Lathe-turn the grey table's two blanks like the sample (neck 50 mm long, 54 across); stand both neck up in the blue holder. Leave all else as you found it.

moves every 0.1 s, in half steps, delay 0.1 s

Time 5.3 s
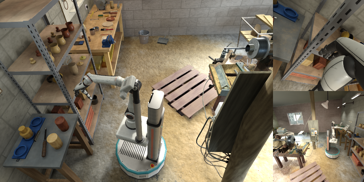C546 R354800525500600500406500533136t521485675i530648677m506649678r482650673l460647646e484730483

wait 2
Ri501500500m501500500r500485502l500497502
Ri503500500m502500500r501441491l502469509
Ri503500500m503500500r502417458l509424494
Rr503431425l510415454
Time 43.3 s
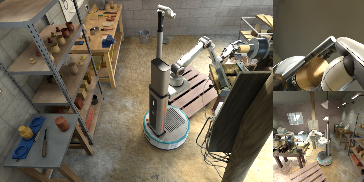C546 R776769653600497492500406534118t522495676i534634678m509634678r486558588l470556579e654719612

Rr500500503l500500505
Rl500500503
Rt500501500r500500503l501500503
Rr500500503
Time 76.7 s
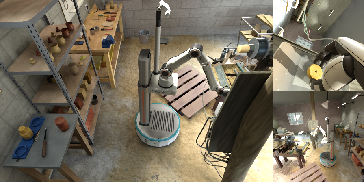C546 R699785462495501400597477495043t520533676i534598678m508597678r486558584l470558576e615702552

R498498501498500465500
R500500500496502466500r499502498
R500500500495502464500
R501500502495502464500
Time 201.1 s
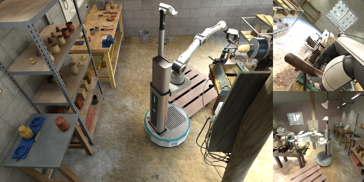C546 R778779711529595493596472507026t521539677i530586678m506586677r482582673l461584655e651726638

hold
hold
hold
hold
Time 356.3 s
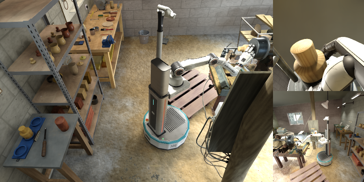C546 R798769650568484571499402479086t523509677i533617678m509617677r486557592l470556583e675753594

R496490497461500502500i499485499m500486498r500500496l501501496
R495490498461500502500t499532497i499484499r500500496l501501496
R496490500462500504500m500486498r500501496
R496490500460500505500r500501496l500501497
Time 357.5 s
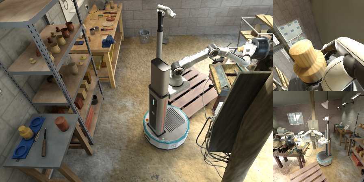C546 R798768651567544559503418558085t522511677i533617678m508617678r486559581l469559573e664721584

R496494502461502502500
R496494502461500502500
R496494502460500505500
R496494502462502504500
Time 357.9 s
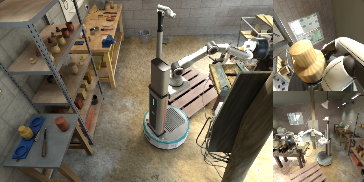C546 R798767651566560545504437578085t522511677i533618678m508617678r486561579l469559572e660716585

R496494502461502502500
R496494502461502502500
R496494502461502502500
R496494502461500502500
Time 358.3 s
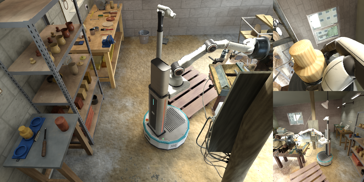C546 R798767652566570527504461592085t522511677i533618678m508618678r486561579l469559572e657713588

R496494502461500502500
R496494502463502503500
R496494497476502501500
hold
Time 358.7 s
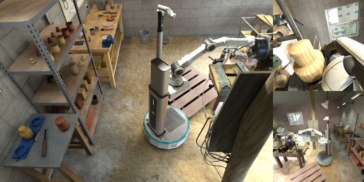C546 R798767652565575512505481598085t523511677i533618678m508617678r486561579l469559572e657714591

R497498495494502501500t496529496i500482498m500484497
hold
hold
R497498499500500500500
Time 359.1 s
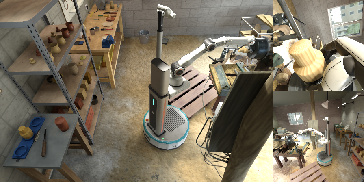C546 R798767652565575510505483598085t522512677i534619678m508618678r486561579l469559572e657714592

hold
hold
hold
R497498499500500500500
hold
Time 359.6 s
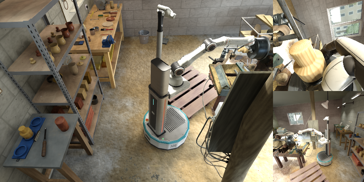C546 R798767652565575510505482598085t522511677i534618678m508618678r486561579l469559572e657713592

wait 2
Rt498528498i499483499m500485498
Rt499513500i500492500m500493499
Rt500499500i500501500m499500500
Rm500501500
Rt500499500i500502500m500501500r501500500l499500500
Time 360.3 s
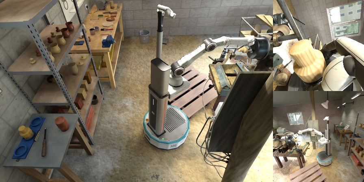C546 R798767652565575510505482598089t522509677i534620678m508619678r486561579l469559572e657713592

Rt500498500i500501500m500502500
Rt500497500i500503500m500503500
Rt500493500i500510500m500510500r499497504l501500502
Rt500491500i500513500m500513500r499497509l502497507
Ri499509500m500509500r499497509l501498505
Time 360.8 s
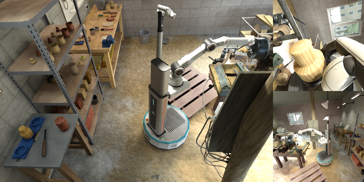C546 R798767652565575510505482598106t522502677i534630678m508630678r486558584l469558575e657714592

Rt500497500i499503500r500499503l501498507
Rr500500503l501499506
Rr500501504
hold
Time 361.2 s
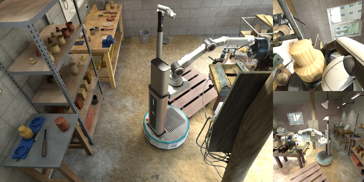C546 R798767652565575510505482598113t522499677i533634678m508633678r486557590l470556583e657714592

Rr500500503l500500501
hold
Rr500499502
R486492494501502497500
R468486485507502492500
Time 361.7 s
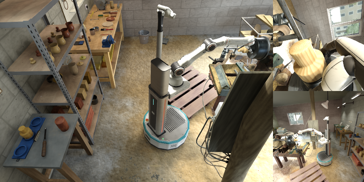C546 R797767652565575510506482598113t522499677i533634678m508633678r486557594l470556584e656712592

R450478476514504488500
R442478474520506486500
R438478475522506482500
R442482478522506482500
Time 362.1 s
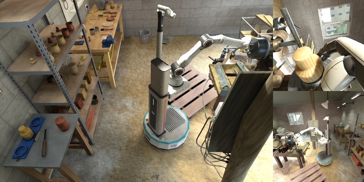C546 R788762648573566516506470595113t522499677i533634678m508633678r486557594l470556584e645701589

R445484481523506484500
R451490487525508483500
R460496491524512481500
R472502498524514481500
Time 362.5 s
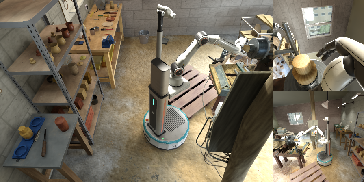C546 R776758644584550522507450586113t522499677i533634678m508633678r486557594l470556584e632691585

R481506503523512484500
R492504502512508489500
R498500501
hold
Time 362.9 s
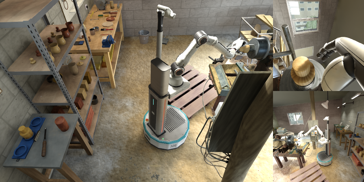C546 R774759644589540521508440580113t522499677i533634678m508633678r486557594l470556584e632691586

hold
R497506508512506494500t500503500i500497500m501496500
R497516517524512486500t500509500i500491500m501491500
R498524519527516482500t500512500i500488500m500488500
R499520516527518482500t500512500i500488500m500488500
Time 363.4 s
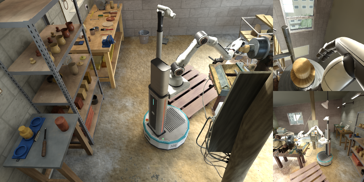C546 R774760646592534520509433574105t522503677i533630678m509629678r486557594l470556584e635693588

R500522513525518483500t500510500i500490500m500495500
R501522515525520483500t500503500i500495500m500495500
R502520517525520483500t499503500i500497500
R500520518524520481500t500502500m500498500r500500499
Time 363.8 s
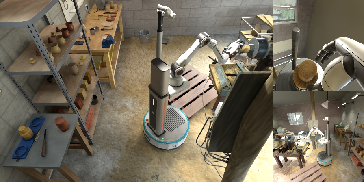C546 R775764648597520513509419558080t522516677i533616678m509618678r486557594l470556584e643700596

R499522516524520481500t500511499i500494499m500495499r500501497l501500498
R499522516525518483500t500501500i500499500m500499500r500501500l501500500
R500518513521516485500i500501500r500500501
R501512511516514487500
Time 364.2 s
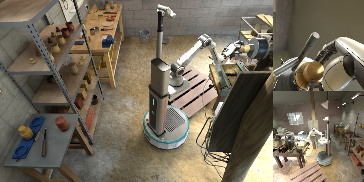C546 R776768651600506501505409541069t522522676i533612678m509613677r486557592l470556583e650711606

R499506507l500500501
R497500504503502496500
hold
hold
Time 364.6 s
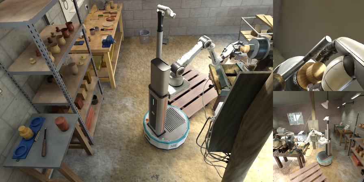C546 R776770653600501495502406534076t521518677i533615678m509615678r486557594l470556585e653717611

R499498498
hold
R500498496
hold
hold
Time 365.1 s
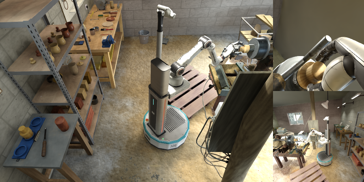C546 R776770652600500495502406534076t521518677i533615678m509615678r486557594l470556585e653717611

hold
R499500498t500505500i500495500m500495500
hold
Rt500505500i500495500m500495500
Rt500504500i500495500m500495500
Rt500504500i500495500m500495500
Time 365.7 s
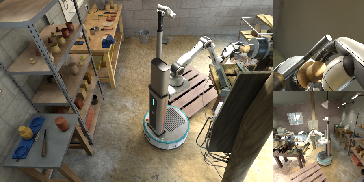C546 R776770652600500495502406534065t521523677i533609678m509609678r486557594l470556585e654717611

R497498499t500504500i500495500m500495500
Rt500504500i500496500m500495500
Rt500504500i500496500m500495500
Rt500504500i500496500m500495500
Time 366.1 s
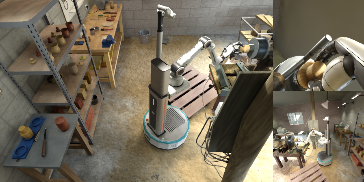C546 R776770652600500495502406534054t522528677i533603678m509603678r486557594l470556585e654717611

Rt500505500i500496500m500495500
Rt500501500i501500500m500499500
Rt501511498i500496499m500496498r500500498l500500498
Rt501522495i499491498m500491497r500500496l501500496
Rt502529493i498487497m499487496r500500496
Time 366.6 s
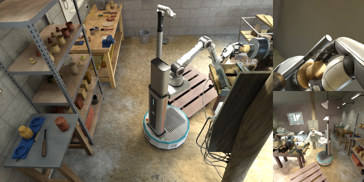C546 R776770652600500495502406534048t522531677i534601678m509600678r486557592l470556583e654717611

Ri498487497r500500496l501501496
Rt502528493i498485497m500485496r500500496l501501496
Rr500500496
Rt502529493r500501496l500501497
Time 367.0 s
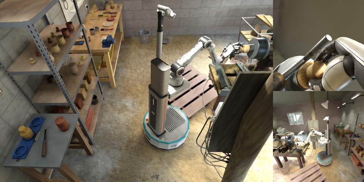C546 R776770653600500495502406534046t522531676i533600678m509599678r486557587l471557578e654717611

R496496497500502500500r500501496l500501497
R493494499
R488492499r499501497l500501497
R488492499
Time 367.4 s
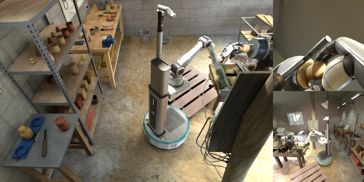C546 R775769652600500495502406534046t522531677i534599678m509598678r486558582l470558574e653716611

R491492500m499487495r499502498
R496492500501502497500r500502498l500501499
hold
Rr500502499
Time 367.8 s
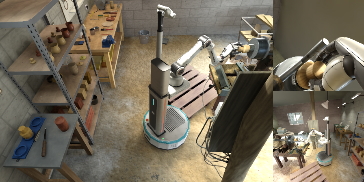C546 R774769652600500494503406534046t522531677i534599678m509598678r486560580l469559573e652716612

hold
R490496498
R479496499499498498500
R467496501
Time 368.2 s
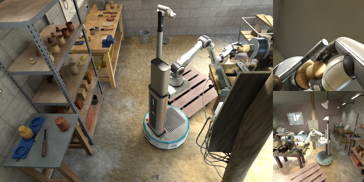C546 R772769653600500494502406534046t522531677i534599678m509598678r486561580l469559573e651715611

R456494502
R448492499
R444486495
R437480487
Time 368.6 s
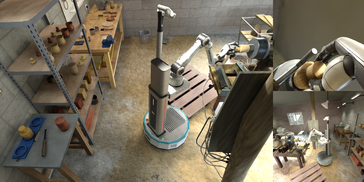C546 R761768653600501495502406534046t522531677i534599678m508598678r486561580l469559573e647710612

R431472479
R425464471499500498500
R420458467500498500500
R425462466504498503500
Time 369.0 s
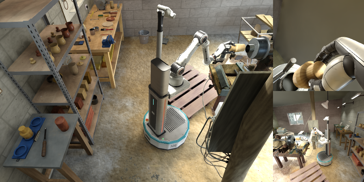C546 R745761647600501496503406535046t522531677i534599678m508598678r486561580l469559573e636699607

R435466473505498506500
R448474482508498512500
R461482490510496515500
R469488496510494520500
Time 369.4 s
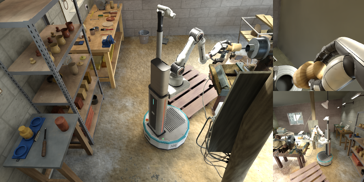C546 R734757644600509499509405530046t522531677i534599678m508598678r486561580l469559573e626692603

R474492497511494521500
R474492497508492521500
R475494499508492521500
R475492499508492521500
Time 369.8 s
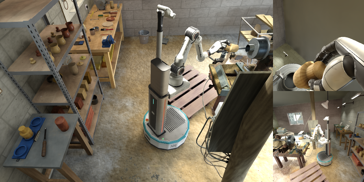C546 R728756644596527506525406524046t522531677i534599678m508598678r486561580l469559573e611684594

R475492499506492521500
R475492499505492520500
R475492499505492520500
R475494499505492518500
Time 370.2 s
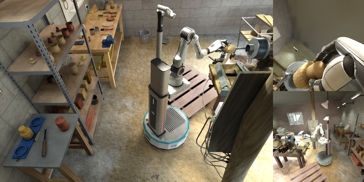C546 R723757645590542513538410521046t522531677i534599678m508598678r486561580l469559573e598680586

R477494498503492519500
R477494498503492519500
R477492498502492517500
R477494498500492518500
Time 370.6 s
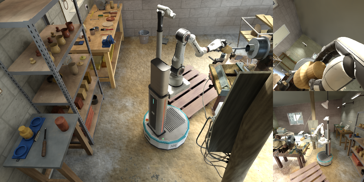C546 R718757646582554519550416523046t522531677i534599678m508598678r486561580l469559573e587680578

R478492500500490518500
R478492500499490516500
R478494500497492515500
R478494500495492516500
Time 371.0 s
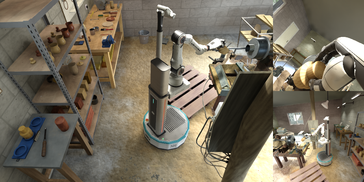C546 R713757646573565523559424528046t522531677i534599678m508598678r486561580l469559573e577681571

R478492500497492517500
R478492500496492518500
R479494502495490516500
R479494502492490515500
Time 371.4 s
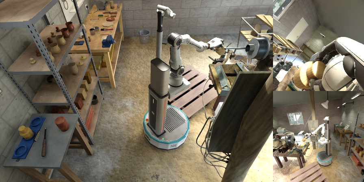C546 R707757647562575525567434535046t522531677i534599678m508598678r486561580l469559573e570682567

R480494501492492515500
R479494504493490517500
R479496504491490518500
R482494500490492516500
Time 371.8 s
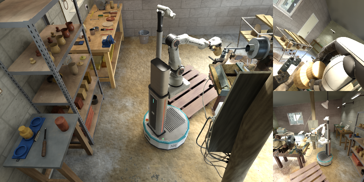C546 R703757648549584523572446544046t522531677i534599678m508598678r486561580l469559573e566683566

R481494503490492516500
R480494505492492515500
R480494505490490516500
R480494505489488519500
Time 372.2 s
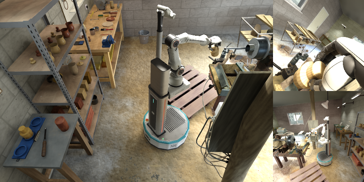C546 R698757648537591518575459552046t522531677i534599678m508598678r486561580l469559573e566684566

R480494505488488520500
R480496505488490520500
R480496505486490521500
R482496505486490521500t501529492
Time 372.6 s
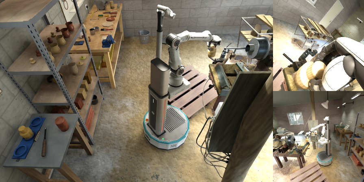C546 R693757649523596512575474560046t522531677i534599678m508598678r486561580l469559573e568683567

R482496505487490522500
R482496505489492522500
R490496503493496513500
hold
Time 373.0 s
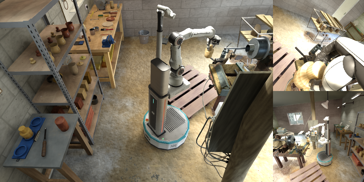C546 R689757650507600503574492567046t521531676i534600678m508598678r486561580l469559573e574681570

hold
hold
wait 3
R500498500
hold
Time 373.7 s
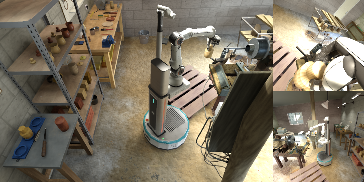C546 R689758650507600503574492567046t521531676i534600678m508598678r486561580l469559573e574681571

hold
hold
R496496500496496506500
R492496502492494511500
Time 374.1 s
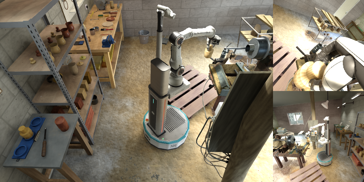C546 R689758650506600503574493567046t521532676i534600678m508598678r486561580l469559573e575681571

hold
hold
hold
hold
hold
